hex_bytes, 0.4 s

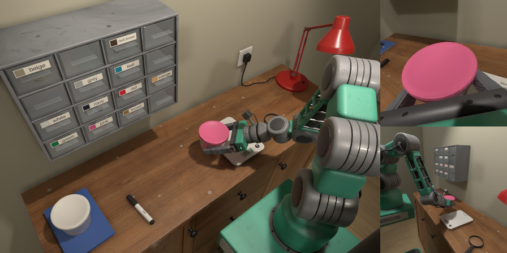R 108 812 683, -84 50 21, 25 0 97, 97. Camera 1700, 3 73 68, 100 -4 0

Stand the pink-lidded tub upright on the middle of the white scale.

6ACBD36645E880994822E
